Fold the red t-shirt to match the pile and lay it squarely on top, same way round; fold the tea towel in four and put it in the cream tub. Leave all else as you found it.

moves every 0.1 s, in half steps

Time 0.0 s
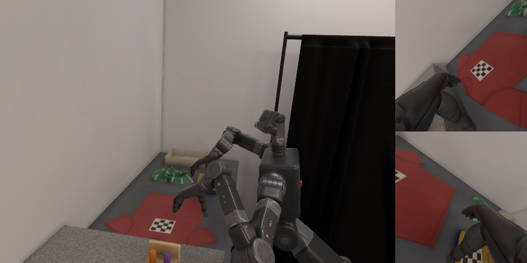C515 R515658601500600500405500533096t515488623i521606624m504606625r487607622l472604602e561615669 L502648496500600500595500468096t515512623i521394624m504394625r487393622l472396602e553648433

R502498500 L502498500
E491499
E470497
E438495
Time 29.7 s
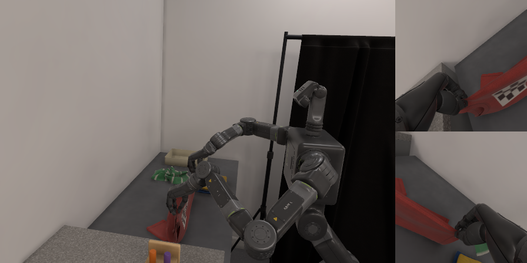C515 R504650594493600501402493517000t515537625i522551626m503549626r488548622l472549609e581595651 L488650499493600501598507484000t515464625i521450626m505449627r488453622l473451610e556632432

R535532493499500496500 L535534493499500494500
R535534493499500496500 L535532493499500496500
R533534494499500494500 L535534493499500496500
R533536494499500494500 L533534494499500494500
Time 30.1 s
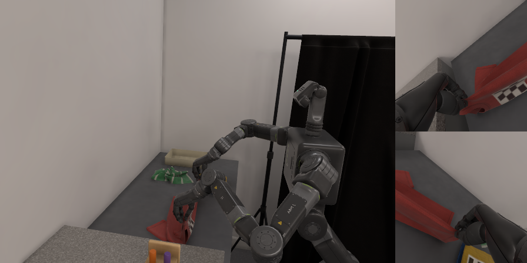C515 R510657593495600501401495517000t515537625i522551626m503549626r488548622l472549609e583599653 L494657497496600501599504484000t515464625i521450626m505449627r488453622l473451610e561635428

R535534493 L533534494
R535534493499500496500 L533534494499500496500
R535534493499500494500 L535534493499500496500
R533534494 L535534493499500496500
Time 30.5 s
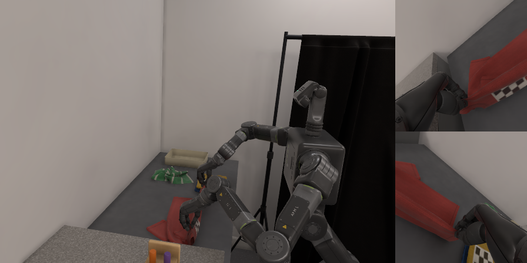C515 R518665591500600500401500517000t515537625i522551626m503549626r488548622l472549609e585602653 L502665496499600500599501484000t515464625i521450626m505449627r488453622l473451610e565637425

R533536494 L535536493
R533534494 L533534494
R533534494 L533534494
R535536493 L534536496
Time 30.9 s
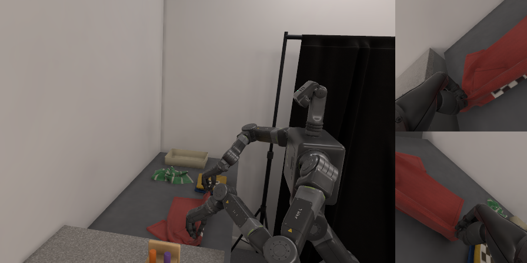C515 R525673590500600500401500517000t515537625i522551626m503549626r488548622l472549609e587606654 L509673495500600500599500484000t515464625i521450626m505449627r488453622l473451610e571639422

R533536494 L533536494
R529532494 L529532494
R524526496 L524526496
R520520496 L518520497
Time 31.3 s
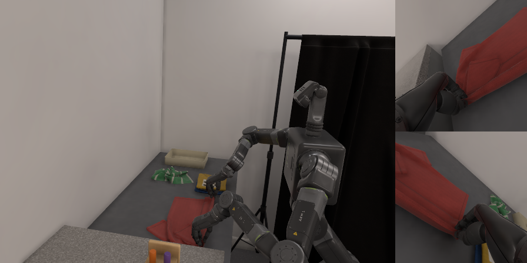C515 R531680589500600500401500517000t515537625i522551626m503549626r488548622l472549609e588610654 L515680494500600500599500484000t515464625i521450626m505449627r488453622l473451610e576640420

R514514497 L514514497
R508506499
L504502499
hold
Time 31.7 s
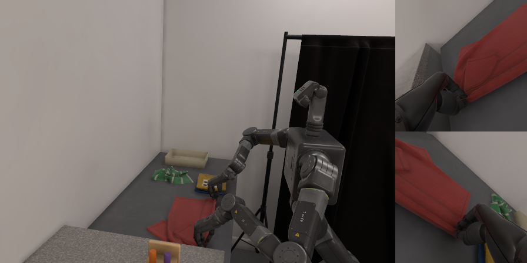C515 R532682589500600500401500517000t515537625i522551626m503549626r488548622l472549609e589612654 L516682494500600500599500484000t515464625i521450626m505449627r488453622l473451610e578641419

hold
hold
hold
hold
R498500500 L498498502
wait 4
L502498500
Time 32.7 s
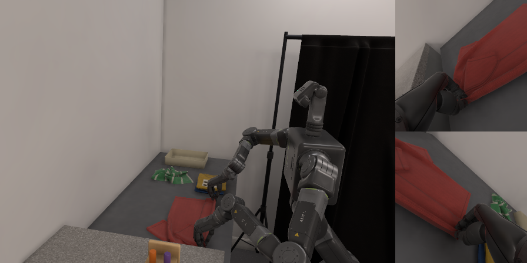C515 R532682589500600500401500517000t515537625i522551626m503549626r488548622l472549609e589612654 L516682494500600500599500484000t515464625i521450625m505449627r488453622l473451610e578641420

R508502500 L508500499
R516502499 L516502497e504492491
R520504496 L520504496
R518502497 L519504494
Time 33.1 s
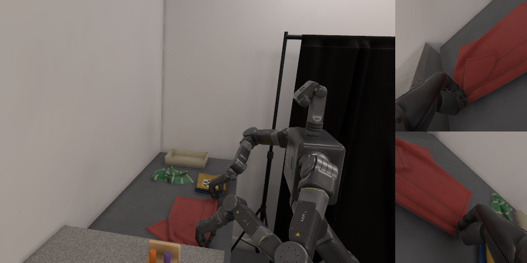C515 R535683588500600500401500517000t515537625i522551626m503549626r488548622l472549609e590612654 L519683493500600500599500484000t515464625i521450626m505449627r488453622l473451610e579640418

R518504497 L518504497
R518504497 L518502497
R512502498
L504500499
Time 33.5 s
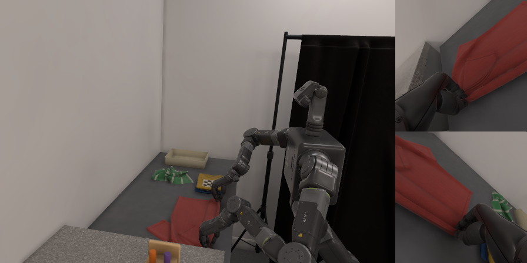C515 R538684588500600500401500517000t515537625i522551626m503549626r488548622l472549609e591613655 L522683493500600500599500484000t515464625i521450626m505449627r488453622l473451610e580639417

hold
hold
hold
Rt504535483i497480491m502492495r500502500l499502500 Lt504466484i498517492m499510494r500498500l499498500
Rt501516493i499495497m501504498r499510501l499509501 Lt502484493i499502497m499498497r499489501l498490501
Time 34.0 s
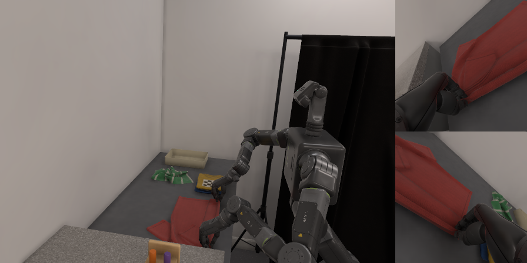C515 R538684588500600500401500517000t516537625i522551626m504549626r488549622l472550609e591613655 L522684493500600500599500484000t515464625i521449626m503450626r488452622l472450610e580640417

Rt500496498i499511500m500514500r500514500l499515501 Lt500503499i500488501m500488500r500485500l498484501
Rt499489499i499515500m500518501r500516500l500516500 Lt500510500i500485501m501485500r500484500l499483500
Rt499485500i499518500m500515500 Lt500514501i500485500m501485500l501488499
Rt499490501i500509500m500507500r500507500l501506499 Lt500509501i500491499m500492500r500493500
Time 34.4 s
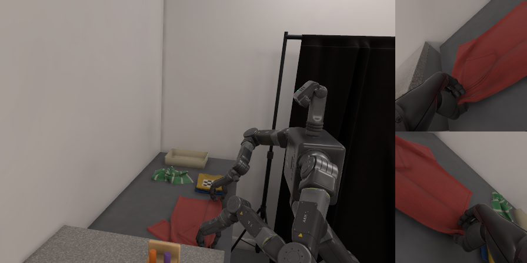C515 R538684588500600500401500517026t515527624i521568626m504568626r487566622l472567610e591613655 L522684493500600500599500484025t515473625i521433626m504433625r487434622l472431610e580640417

Rt500497500i500502499m500501499l501504499 Lt500503500i500498499m500498500
Ri500498499m500499500
hold
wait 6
R500490502t500496500i500504500m500504500r500505499l500504500 L502490500t500503500i500497500m500497500r500497500l501497500
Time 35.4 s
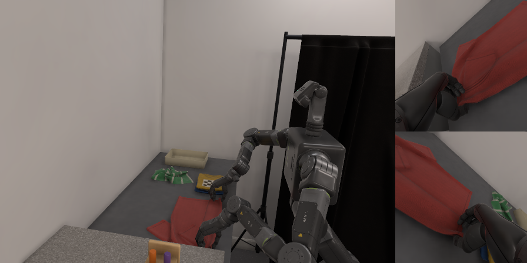C515 R538684588500600500401500517026t515526624i521568625m504568625r487568622l472570609e591613655 L522684493500600500599500484026t515474624i521433625m504433625r487432622l472430609e580640417

R500478502t500495500i500505500m500505500l500505500 L500478500t500505500i500495500m500495500r500495500l501495500
R500464500r500504500 L498464500
R498456500 L498456500
R496454501e497472507 L498454500
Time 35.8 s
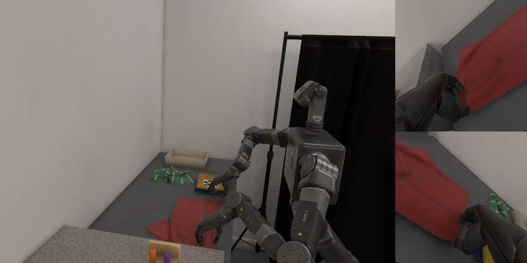C515 R538677588500600500401500517036t515521624i521572625m504573625r487573622l472575609e591610656 L522677493500600500599500484035t515478624i521428625m504428626r487427622l473425610e579638417

R496456501e497472505 L496456503
R492458501500500500500 L491458504
R486458503 L486458503
R478460504 L480460504
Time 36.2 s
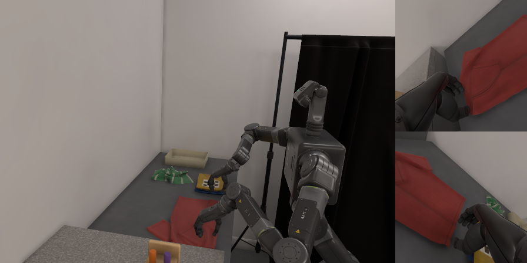C515 R536669588500600500401500517036t515521624i521572625m504573625r487573622l472575609e590605656 L520669493500600500599500484036t515479624i521428625m504428626r487427622l473425609e575636417

R474462505 L474460505
R474466505 L472466505
R476472504 L474472505
R480478504 L480480504
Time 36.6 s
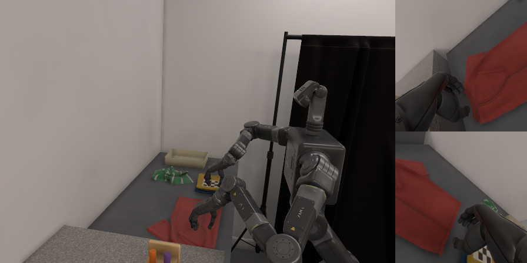C515 R531662589500600500401500517036t515521624i521572625m504573625r487573622l472575609e589602656 L515662494500600500599500484036t515479624i521428625m504428626r487427622l473425609e570635420

R486484503 L486484503
R492492501
hold
hold
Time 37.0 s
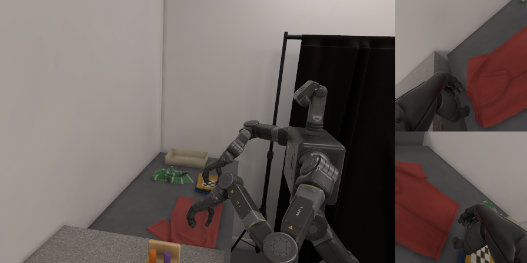C515 R528660589500600500401500517036t515521624i521572625m504573625r487573622l472575609e588601656 L513660494500600500599500484036t515479624i521428625m504428626r487427622l473425609e568635421

hold
R494498501t500504500i500496500m500495500r500494500l500494500 L491498508t500498500i500501500m500501500r500504500l500503500
R484498503 L479498516t500491498i500505499m500503499
R474500505t500504500i500496500m500495500r500495500 L464500525t500497500i500502500m500503500l500501500
R467502506t500503500i500496500m500497500 L455500531t500494499i500503499m500502499l500501500
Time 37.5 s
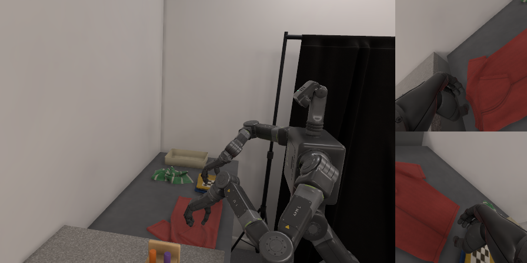C515 R525660590500600500401500517028t515525624i521569625m504568625r487567622l472569609e587601655 L508660497500600500599500484027t515473623i521431625m504430625r487431622l473428610e565636425

R465502507t500499500i500501500m500499500 L453500533t501487497i500507499m500504499
R465502507t501508498i500496499m500497499 L453500531t500499500i500501500m500501500
R467502506t500501500i500499500m500499500 L455500529t500506502i500498501
R469504506t500504500i500498500m500498500 L457502529m500498501
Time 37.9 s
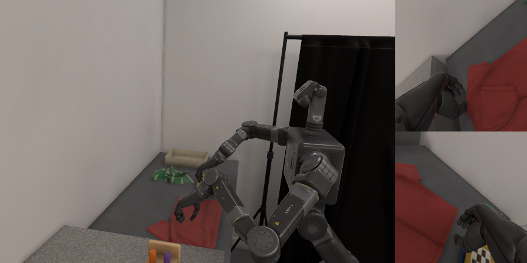C515 R518661591500600500401500517021t516530623i521566625m504565625r487567622l472569609e585601653 L498661504501600500599499484023t515470623i521433625m504432625r487431622l473428610e559638434

R469506506t501512497i500494499m500496499 L457502529t500505501
R469506506t500500501i500500501m500500499 L459502528
R468506504t499496501m500502500 L458504526
R471508506i500503501m500503501 L460504526
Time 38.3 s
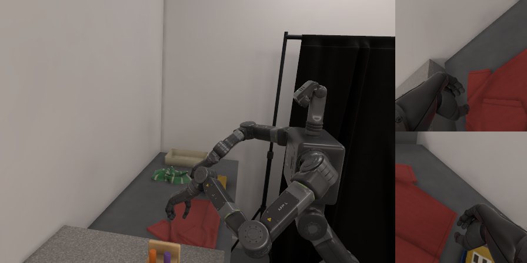C515 R510663592500600500401500517018t515531624i521565626m504564624r487567622l472569609e582601651 L489662509501600500599499484029t515475625i521431625m504431625r487431622l473428610e553638442

R472510505 L462504524e477492531
R471510506 L461504522
R470510504 L461506522
R470508504 L463506521
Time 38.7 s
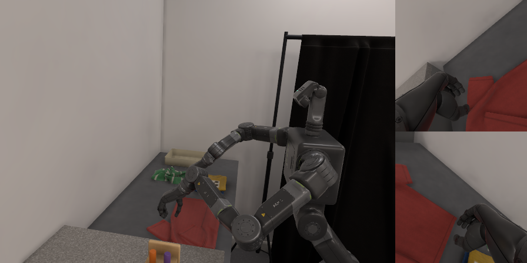C515 R504666593500600500401500517023t515528624i521565626m504566625r487567622l472569609e579603649 L480664514501600500599499484029t515475625i521431625m504431625r487431622l473428610e549636448

R472510503 L465506521
R472510505 L465508519
R472514505e486498488 L463514517
R471518506e483502485 L463518517
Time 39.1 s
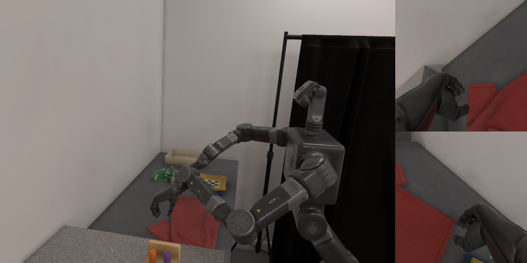C515 R498668594500600500401500516023t515528624i521565626m504566625r487567622l472569609e576603647 L472666518501600500599499484029t515475625i521431625m504431625r487431622l473428610e546636455

R468522504 L463526517
R470526504 L463534517
R472530503 L466540517
R478534502 L472542513
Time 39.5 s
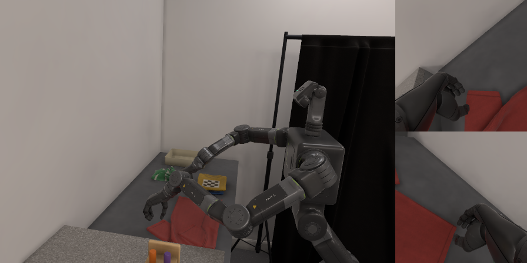C515 R491674595500600500401500517023t515528624i521565626m504566625r487567622l472569609e573606643 L464673522501600500599499484029t515475625i521431625m504431625r487431622l473428610e544635462

R486536501 L483542507
R494536501 L493542503
R500536500 L500540500
R500532498 L502536500
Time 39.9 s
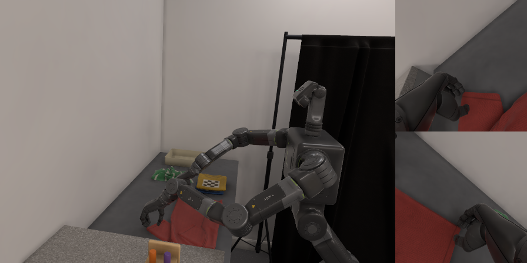C515 R489681596500600500401500517023t515528624i521565626m504566625r487567622l472569609e571610640 L461681523501600500599499484029t515475625i521431625m504431625r487431622l473428610e544637466

R502528500 L502528498
R502520500 L502520498
L500510498
L502502500
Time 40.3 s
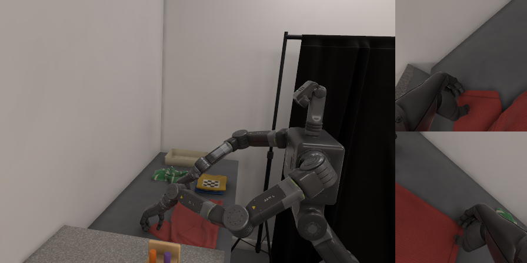C515 R489687595500600500401500517022t515528624i521565626m504566625r487567622l472569609e571612639 L461687523500600500599500484029t515475625i521432625m504431625r487431622l473428610e545639467

R502500500
hold
hold
R504500499t500505500i500495500m500495500r500494500l500495500 L500500498t500494500i500505500m500505500r500506500l500505500
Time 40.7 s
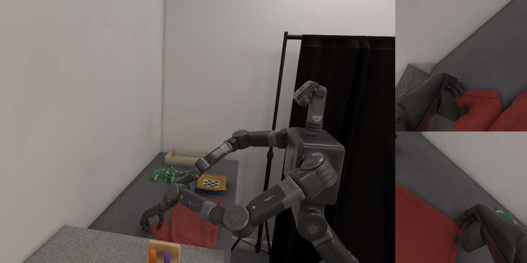C515 R489687595500600500401500517022t515528624i521565626m504565625r487566622l472569609e571612639 L461687523500600500599500484029t515475624i521432625m504431625r487431622l473428610e545639467

R506502499
R506502499i500494500m500495500r500494500l500495500 L500500500i500505500m500505500r500506499
R508502499t500504500i500494500m500495500r500494500l500496500 L500500500t500495500i500505500m500505500r500506499l500505500
R508502499i500494500m500496500r500494500l500496500 Li500505500m500505500r500506500l500506500
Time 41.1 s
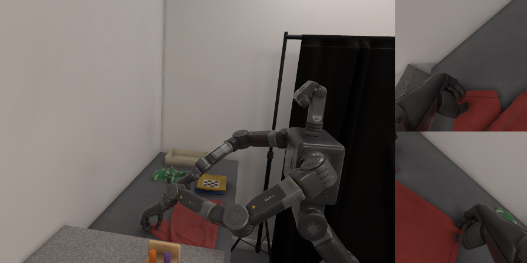C515 R489687595500600500401500517010t514533624i521558626m504558625r487558622l472562609e572613639 L460687523500600500599500484016t515469625i521438625m504438625r487439621l473435610e545639467

R508502499t501504500i500494499m500495500r500494500l500496500 L500500500t500495500i500505500m500505500l500506500
R508502499t501504500i500494499m500495500r500494500l500496500 L500500500t500495500i500505500m500505500r500505500l500506500
R508502499t500504500i500494499r500494500l500496500 L498500500t500494500i500505500m500505500r500506500l500506500
Rt500504500i500496500m500495500r500494499l501496500 Lt500494500i500505500m500505500r500506500l500506500
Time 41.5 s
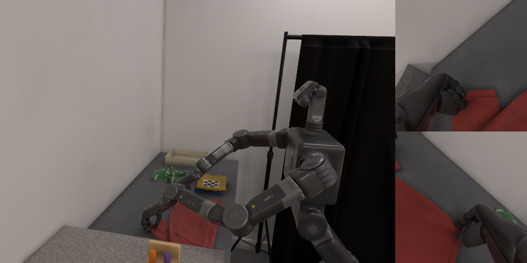C515 R490687595500600500401500517001t515537624i521552625m504554625r487551622l472557609e572613640 L460687523500600500599500484004t515464625i521444626m504444625r487446622l472443610e545638468

Rt500504500i500495499m500495500r500495499l501495500 Lt500494500i500506500m500505500r500505500l500506500
Rt500505500i500495499m500495500l500496500 Lt500493500i500506500m500505500r500506500l500506500
Rt500503499i500497499m500499499l500495500 L502502498t500492499i500507499m500505500l500506499
Rt502517494i499491496m501495497l500496500 Lt500491499m500506500
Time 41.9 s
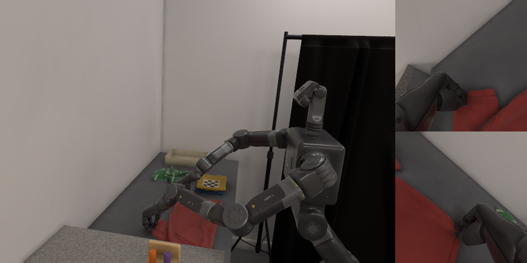C515 R490687595500600500401500517000t515537625i521550625m504551626r487547621l472551609e572612640 L460687523500600500599500484000t515461626i521448626m504450626r487452622l472450609e545638468

Rt504530487i498483493m501491496 Lt501488496i499508497m500502499
Rt505540480i497479490m501488495 Lt502474489i498517493m500507496
Rl500499500 L502502500t505460481i497524489m501510494
Rm501490494 Lt506458479i497525488
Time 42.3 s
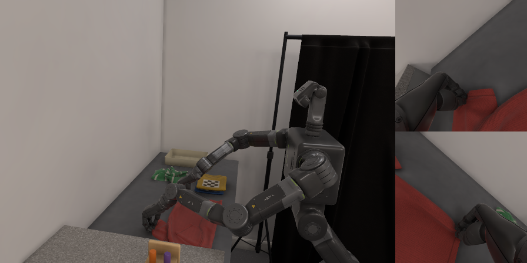C515 R491687595500600500401500517000t515539625i521549625m505549626r487547621l472549609e572613640 L460687523500600500599500484000t514457625i521448626m505453625r487453622l472451609e545638468

Rm501489494 Li497525488
Rt505539480
Li496521489
Rt506538480i497478489
hold
Ri497478489 Lt505466481
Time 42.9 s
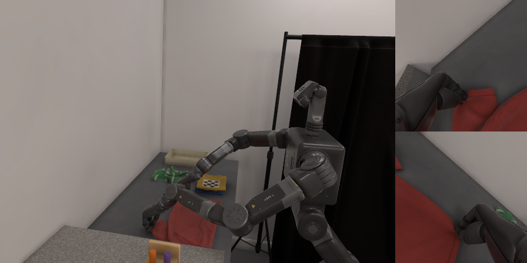C515 R491687595500600500401500517000t513542624i521549625m502549625r487547621l472549609e572613640 L460687523500600500599500484000t515452624i523451625m507451625r487453622l472451609e545638468

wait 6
R502498502500500502500 L502492498500500502500
R504494501501502504500 L502480498501500506500
R506488501501504506500m503489494 L504468497501500508500
R508482499501504508500 L505458495502500510500e500494478
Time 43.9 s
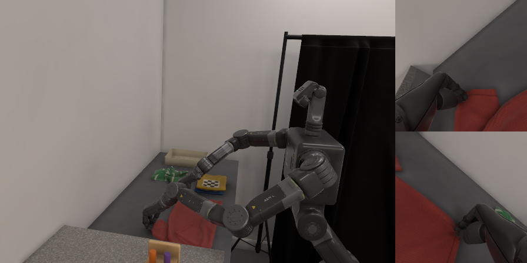C515 R491686595498600500402498518000t514542624i521549625m503549626r487547621l472549609e573613641 L460684523497600501599503484000t515452624i523451625m507451625r487453622l472451609e545639466

R508478499502504510500 L507454493502500512500e499492474
R508480499502504510500 L507456495502500512500
R510482498502504510500 L511460494502500510500
R510484498504504509500 L513458495502500510500t500505500i498499500m497498500r500496500l500496500
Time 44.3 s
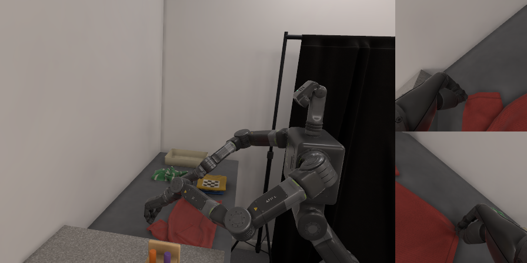C515 R492683595492600501402492520000t514542624i521549625m507551627r487547621l472549609e575612643 L461676522490599502598510484000t515452624i523451625m507451625r487453622l472451609e546638461

R509486496503506507500 L519458492502500512500
R510486498501506508500 L523460494502500512500m498499500
R512486498502506510500 L527462491502500512500t502492496i499506497m500502499
R512488498502504510500 L527462493502500512500t502492497i500505498m500501500
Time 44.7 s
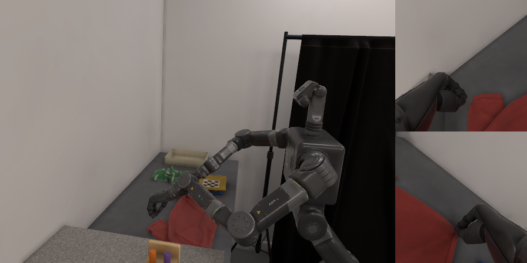C515 R494680595485599504404484524000t514542624i521549625m507551627r487547621l472549609e576613644 L465667521480598503597520484000t513455623i521449626m504450625r487449622l472448609e548639455

R511490496502504510500 L529466492502500512500t501499499i501501499m499499500
R511490496502504510500 L529470494502500512500i500501500
R512490498503506507500 L531472492502500512500i500501500m500499500
R512490498503506507500 L533474494502500510500m500499501
